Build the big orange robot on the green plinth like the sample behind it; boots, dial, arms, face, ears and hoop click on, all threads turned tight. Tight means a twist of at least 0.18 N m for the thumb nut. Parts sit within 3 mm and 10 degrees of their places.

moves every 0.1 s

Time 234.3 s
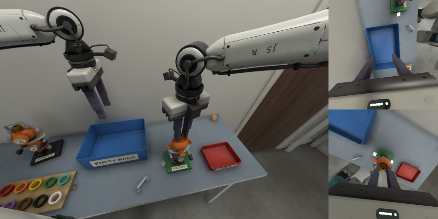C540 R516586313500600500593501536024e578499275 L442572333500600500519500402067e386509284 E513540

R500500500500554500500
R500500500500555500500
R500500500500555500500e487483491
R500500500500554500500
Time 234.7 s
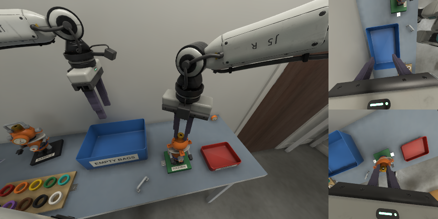C540 R516586313499600500590501457024e574493272 L442572333500600500519500402067e386509284 E513540

R500500500500554499500
R500500500500555499500
R500500500500555500500
R500500500500554500500
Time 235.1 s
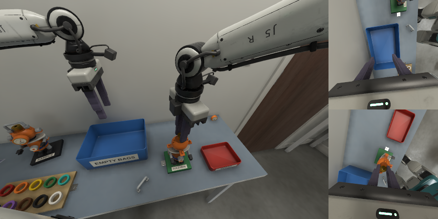C540 R516586313499600500530500404024e567486268 L442572333500600500519500402067e386509284 E513540

R500500500500550500510
R500500500500532499507
hold
R500500500500502500500
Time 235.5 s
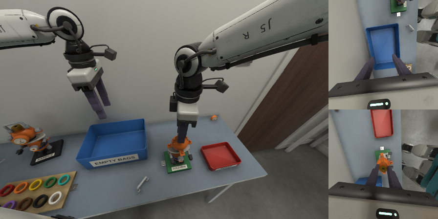C540 R516586313500600500491500400031e562483265 L442572333500600500519500402067e386509284 E513540

R501500500500496500500
R501500500500477500500
R500500500500457500500
R500500500500448500500
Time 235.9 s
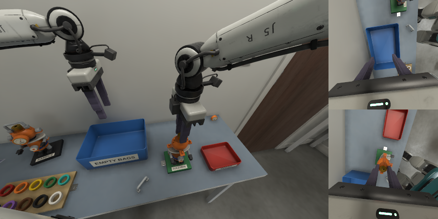C540 R516586313500600500534500406031e566485267 L442572333500600500519500402067e386509284 E513540

R500500500500447500500e515512509
R499500500500447500500
R499500500500447500500
R500500500500446500500
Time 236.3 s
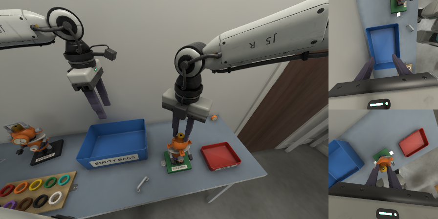C540 R516586313500600500591500459031e572491271 L442572333500600500519500402067e386509284 E513540

R501500501500446500500
R500500500500447500500
R500500500500447500500e509513506
R500501500500447500500
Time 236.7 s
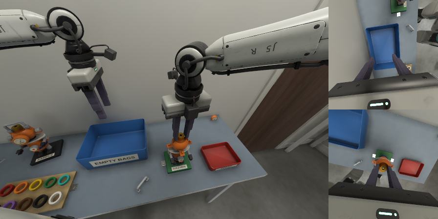C540 R516586313500600500593500537031e577498275 L442572333500600500519500402067e386509284 E513540

R500501500500447500500
R500500500500446500500
R500500500500446500500e506511505
R500500500500447500500
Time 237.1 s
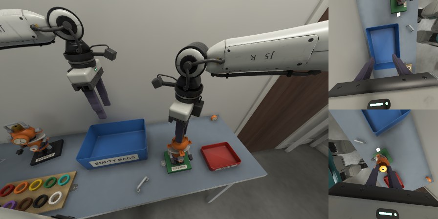C540 R516586313500600500537500593031e580504277 L442572333500600500519500402067e386509284 E513540

R500500500500447500500
R500500500500447500500
R500500500500447500500
R500500500500446500500e502510503
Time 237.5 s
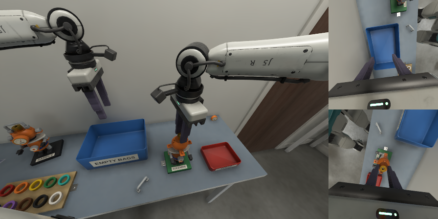C540 R516586313500600500459500591031e583510279 L442572333500600500519500402067e386509284 E513540

R500500500500446500500
R500500500500447499500
R500500500500447499500
R500500500500446500500e501508503
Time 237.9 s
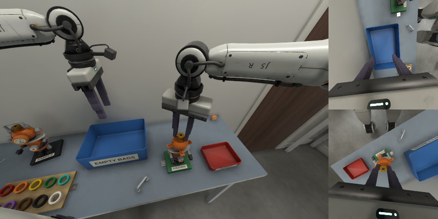C540 R516586313500600500406500534031e583514281 L442572333500600500519500402067e386509284 E513540

R500500500500446500500
R500500500500447500500
R500501500500450500500
R500500500500469499500
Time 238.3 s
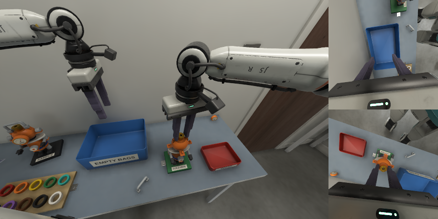C540 R516586313500600500408500461031e584518282 L442572333500600500519500402067e386509284 E513540

R500500499500489499500
hold
R500500500500500500469
hold
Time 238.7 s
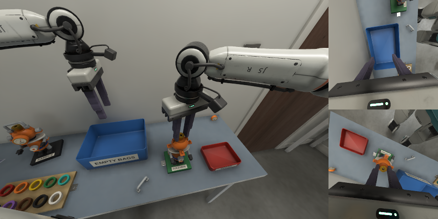C540 R516586313500600500410500457031e584519282 L442572333500600500519500402067e386509284 E513540

hold
hold
hold
hold
R500500500500523500500
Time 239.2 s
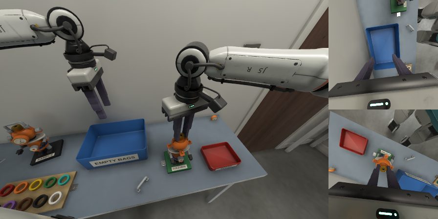C540 R516586313500600500408500461025e584519282 L442572333500600500519500402067e386509284 E513540

R500500500500545500500e499490497
R500500500500553500500
R500500500500553500500
R500500500500554500500
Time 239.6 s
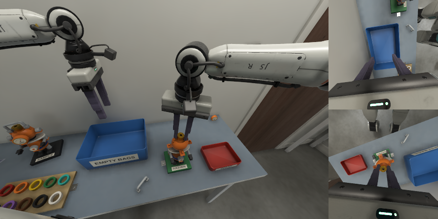C540 R516586313500600500407500538025e583515281 L442572333500600500519500402067e386509284 E513540

R500500500500554500500e498487496
R500500500500554500500
R500500500500554500500
R500500500500554500500
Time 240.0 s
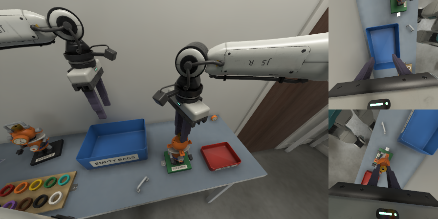C540 R516586313500600500464500593025e582510280 L442572333500600500519500402067e386509284 E513540

R500500500500553500500
R500500500500553500500e496487495
R500500500500554500500
R500500500500554500500
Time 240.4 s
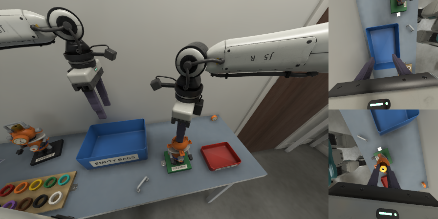C540 R516586313500600500542500591025e581505278 L442572333500600500519500402067e386509284 E513540

R500500500500554500500
R500500500500553500500e493485494
R500500500500553500500
R500500500500554500500
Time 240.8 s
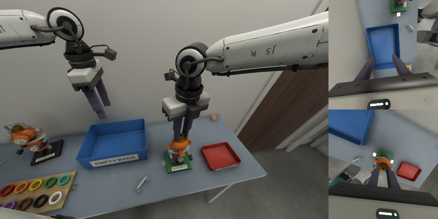C540 R516586313500600500595500532025e578499275 L442572333500600500519500402067e386509284 E513540

R500500500500554500500
R500500500500554500500
R500500500500554500500e487484491
R500500500500553500500
